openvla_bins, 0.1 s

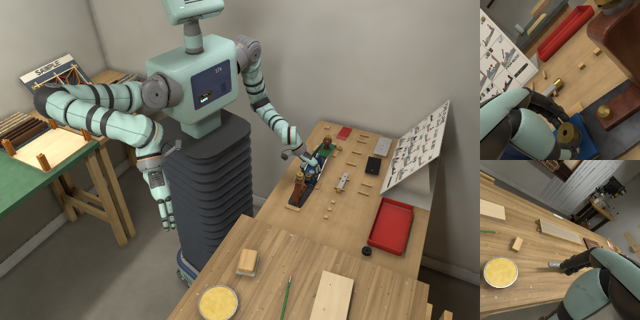R -179 128 900, 5 77 63, 29 60 -75, 81, tips 13 -10 103, 18 89 104, 3 90 105. L 294 65 1540, 4 78 62, -94 -19 29, 27, tips 13 -19 104, 20 -59 105, 6 -59 105. Base. Camera 1081, -5 -77 -63

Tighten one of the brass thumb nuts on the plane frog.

128 129 128 128 128 128 255 128 128 128 128 128 128 128 128 128 128 128 128 128 121 122 62 128 128 128 128 130 128 128 130 128 128 128 128
